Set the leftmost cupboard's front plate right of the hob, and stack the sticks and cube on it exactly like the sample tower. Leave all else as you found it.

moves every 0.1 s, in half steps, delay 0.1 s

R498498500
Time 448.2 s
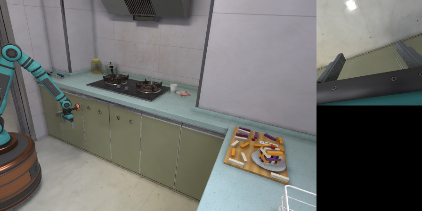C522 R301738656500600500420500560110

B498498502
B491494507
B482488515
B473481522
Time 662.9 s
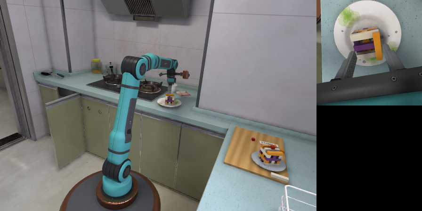C522 R527633636500600500493500600076

R483482333500462500500
R500488327500460500500
R522492325500460500500
R540494328498458500500
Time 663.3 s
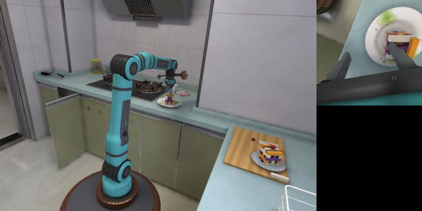C522 R526631609500600501472499596083

R558496331498458500500
R573498338498458500500
R586498344500458500500
R597498350500460498500
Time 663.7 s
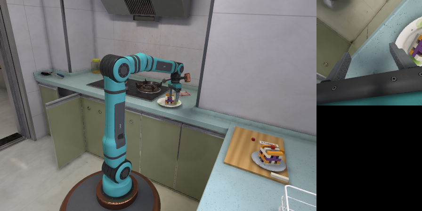C522 R536631583499600500450499587083

R604498356500460498500
R611498363498460498500
R616498368498460500500
R622498373498460500500
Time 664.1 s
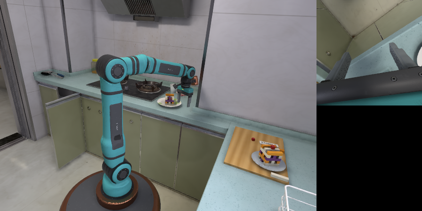C522 R552631561499600501432499574083

R627496376498460500500
R633496379498460498500
R636498384498460498500
R640498386498462498500
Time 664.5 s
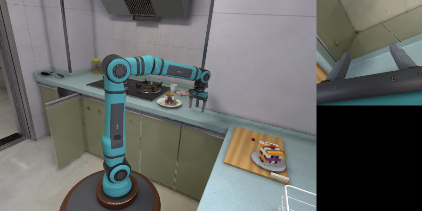C522 R572631542499600501418499557083

R641498389498466498500
R643498391498474500500
R646498394498482500500
R648498396
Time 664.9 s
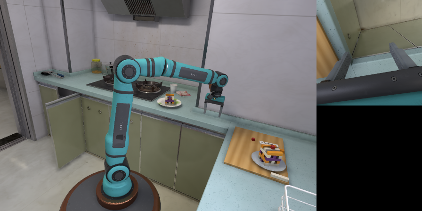C522 R594631525499600501410499543083

R652498399
R651498401
R653498403
R655500403
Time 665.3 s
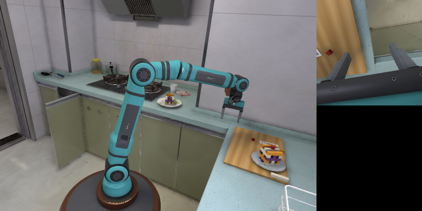C522 R615631511499600500409499541083

R655504405
R654512407
R652522411
R649536414
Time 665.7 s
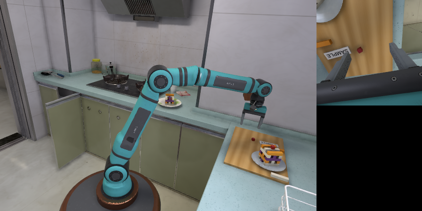C522 R642632494499600500409499541083

R640546419
R626552429
R606548439
R584540452
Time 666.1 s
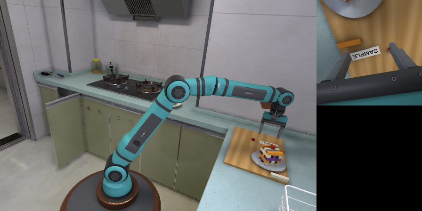C522 R664640482499600500409499541083

R561530466
R538520478
R520510487
hold
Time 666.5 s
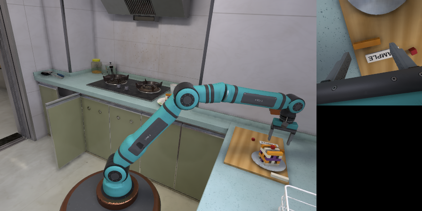C522 R672645478499600500409499541083

hold
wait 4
R496496501
hold
hold
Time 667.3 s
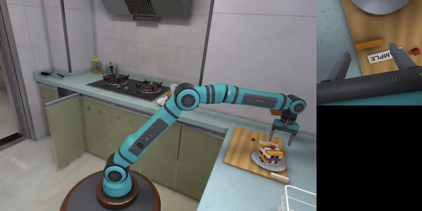C522 R672645477499600500409500541083

R496496499
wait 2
R498512500
R500528500
R500550500
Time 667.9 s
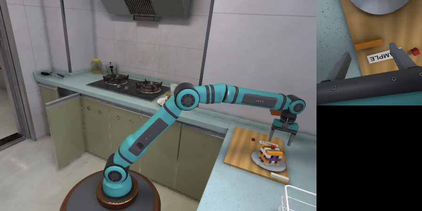C522 R672647477499600500409500541083

R500558500
R498552500
R498540500
hold
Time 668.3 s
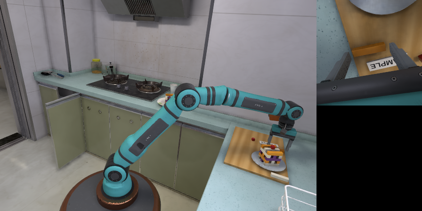C522 R672655478499600500409500541083

hold
R498500498
R498498498500500498497
hold
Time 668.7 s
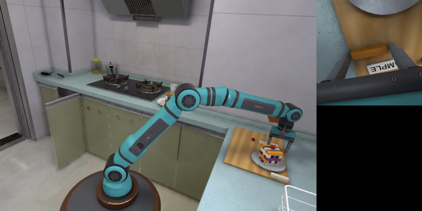C522 R672657477500600500409500541080

R498496500500500500497
hold
R498496500500500500497
hold
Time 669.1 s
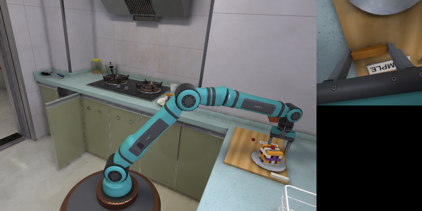C522 R673657478500600500409500541074

R498496500500500500497
hold
R498496500500500500497
hold
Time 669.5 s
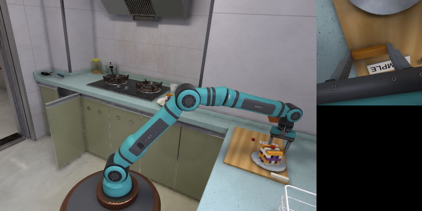C522 R673657478499600500409500541070

R496494499
R496482499
R496466499500500500497
R498452498500500500496
R498450498500500500508
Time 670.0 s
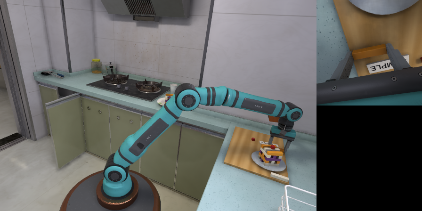C522 R672655478500600500409500541069

R498462498
R498476500500500500508
hold
hold
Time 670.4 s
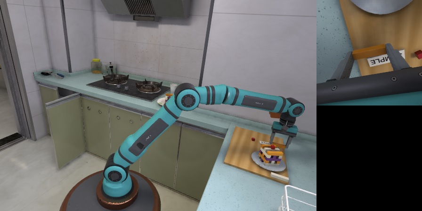C522 R673649477500600500409500541068

hold
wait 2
R486486508500506498500
R472474520500514498500
R446450543500526498500
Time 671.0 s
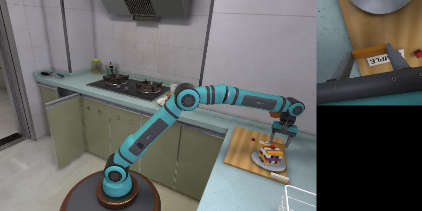C522 R671648478500600500410500543068

R422430564500536500500
R402418584500546500500
R388416594500552500500
R381426603502558500500
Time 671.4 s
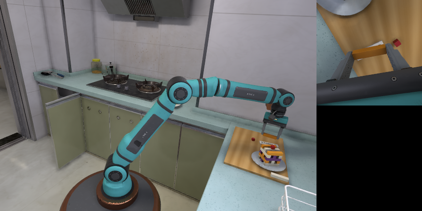C522 R658637490500600499422500563068

R376440606502560500500
R373458612502562500500
R371472613500562500500
R370484617500564500500
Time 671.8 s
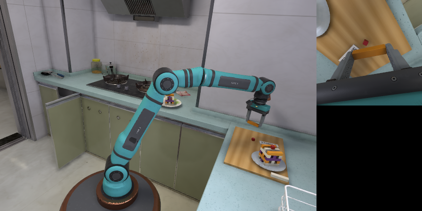C522 R639629508500600500447500585068

R370492619500564500500
R369496621502566500500
R369496623502566500500
R371496624502566500500
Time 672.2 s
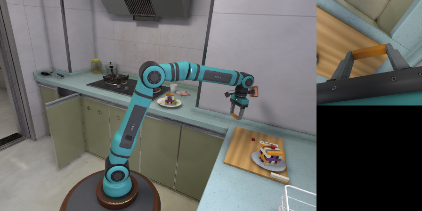C522 R619629527500600500480500598068

R371496624500566500500
R373496624500566500500
R374496626500566500500
R376496627502566500500
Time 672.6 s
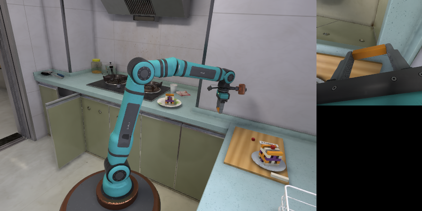C522 R599629547500600500517500599068

R378498627502564500500
R378498627502564500500
R380496627500564500500
R382496630500564500500
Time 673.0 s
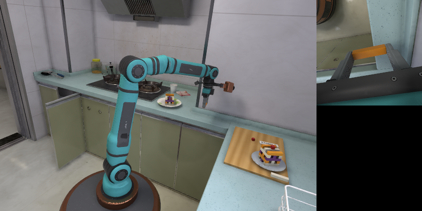C522 R580629567501600500550500587068

R384496630500564502500
R384498632502566502500
R383498634502566502500
R383498636502566500500
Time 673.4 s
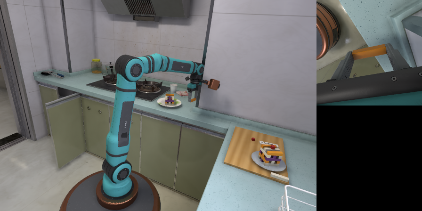C522 R563629588501600500577500563068

R385498638502566500500
R386502639502566500500
R391504637502564502500
R398506630500560502500
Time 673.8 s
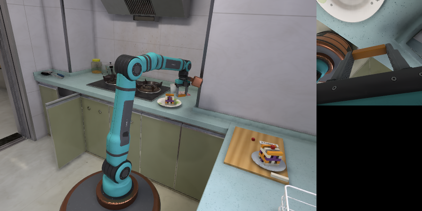C522 R545629610501600500595499532068

R408506618500554502500
R426506597500546502500
R442506575502536502500
R463504550502524500500
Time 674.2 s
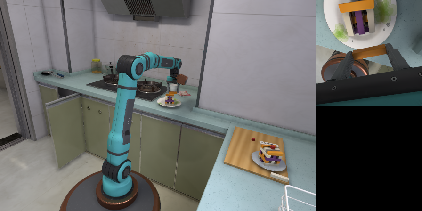C522 R532631627501600499600499505068

R478502531502514500500
R489500514
hold
hold
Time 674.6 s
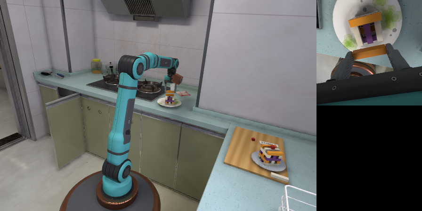C522 R529631631500600500600500498068

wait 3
R500498498
hold
hold
R502508498
R502520498
R502538498
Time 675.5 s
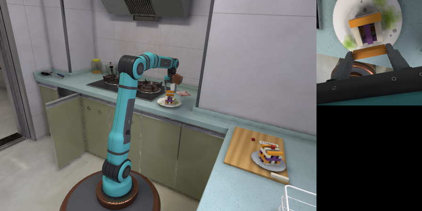C522 R530632631500600500600500498068

R502550498
R500552498
R500546498
R498534500
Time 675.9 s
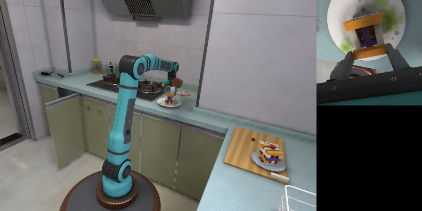C522 R530639631500600500600500498068

R498520500
hold
R500502498
hold
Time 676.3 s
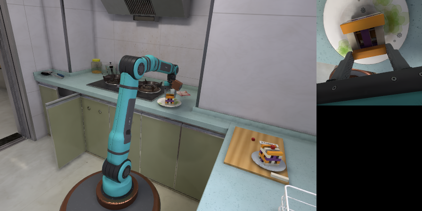C522 R530643632500600500600500498068

hold
hold
R498498500500500500515
hold
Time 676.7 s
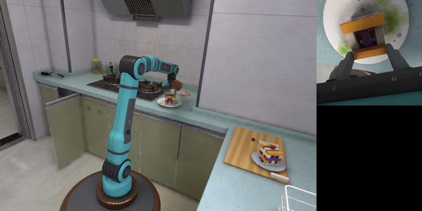C522 R530643631500600500600500498070

hold
R498498498
R498496498
R498488498
R501474496
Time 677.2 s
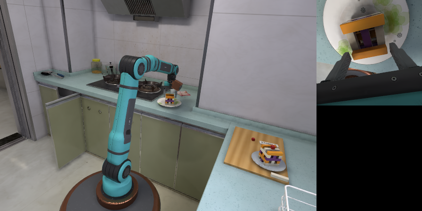C522 R530643631500600500600500498083

R504452489
R512436476500502500500
R530428444500504500500
R548430413500506500500
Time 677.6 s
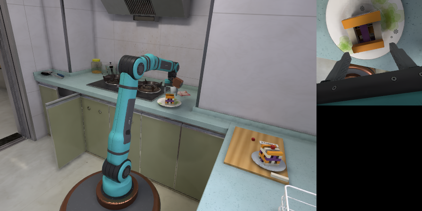C522 R532635629500600500600500498083

R564440379500508500500
R575452361500510500500
R581464350500510500500
R584472344500510500500
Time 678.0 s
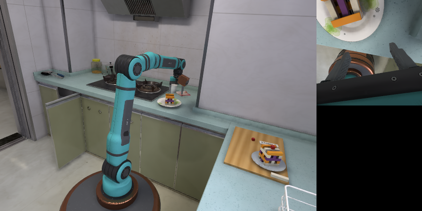C522 R543627609500600500600500493083

R584482342498510498500
R585488340498512498500
R585494340498512498500
R587496341498512500500
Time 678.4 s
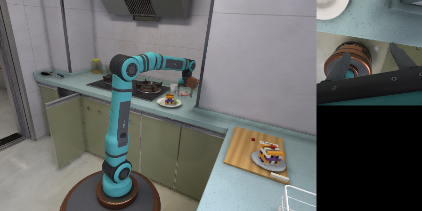C522 R554625587500600501599500488083

R587498341498510500500
R587498339498510500500
R587498339498512498500
R587498339498512498500
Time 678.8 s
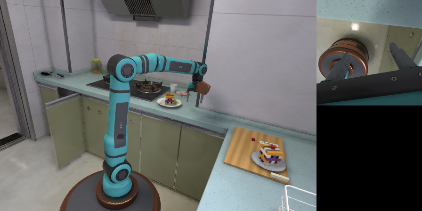C522 R568625562499600501598501482083

R587498341498512498500
R587498341498510498500
R587498339498510500500
R587498339498510500500
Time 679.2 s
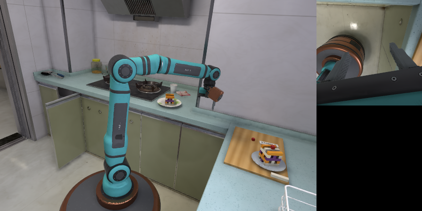C522 R583625534500600501597501476083

R587498339498512500500
R585498338498512498500
R585498338498512498500
R587498339498510498500
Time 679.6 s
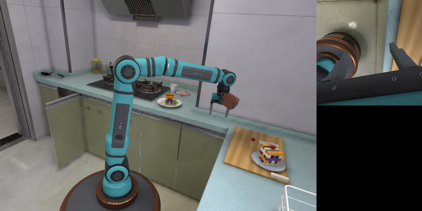C522 R597625508500600501595501470083

R587498339498510500500
R589500339498510500500
R587500339496512499500
R587500339496512499500
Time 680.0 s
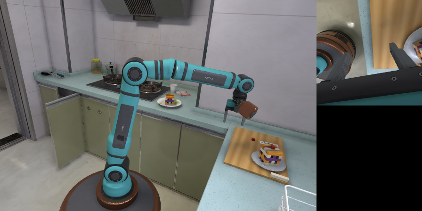C522 R610625483499600501594501465083

R587502339498512498500
R587508341498510498500
R586520342498510498500
R584534346498510500500
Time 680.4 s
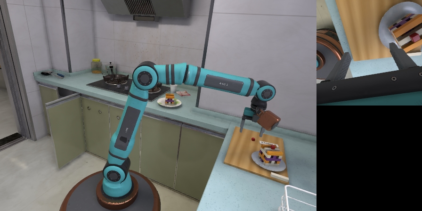C522 R622625461500600501592500460083

R580552354498510500500
R575566363498510500500
R564572379498508500500
R555568396498508500500
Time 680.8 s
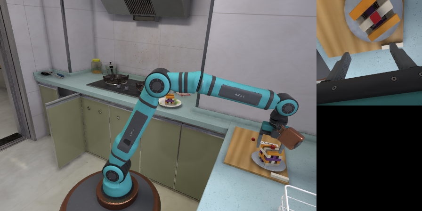C522 R636635436500600500589501454083

R543558418
R533546437500504498500
R522532457500504498500
R513518472
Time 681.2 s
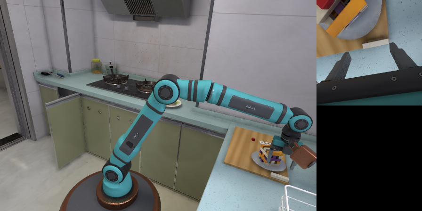C522 R642643425500600500588500452083

R504510487
hold
hold
hold
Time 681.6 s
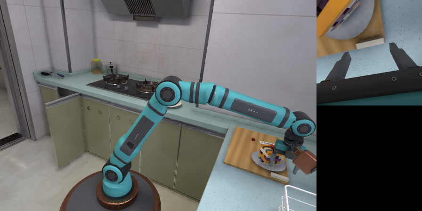C522 R643645423500600500587500451083

hold
hold
hold
R496496501
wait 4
R500512498
R502530498500498500500
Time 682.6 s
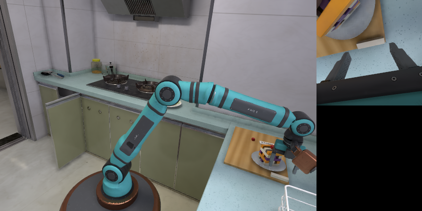C522 R643645423500600500587500451083

R502550498
R502560498
R498552498
R498540500
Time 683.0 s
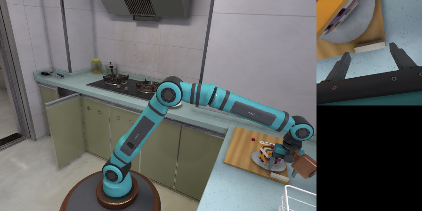C522 R644651423500600500588500452083

R498522500
hold
hold
R498498500500500500497
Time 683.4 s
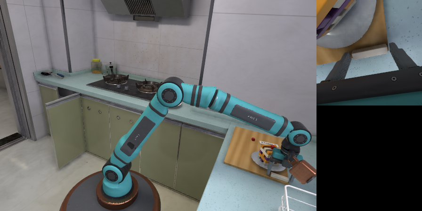C522 R644657423500600500588500452083

R498498500500500500496
hold
hold
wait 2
R496496497500500500497
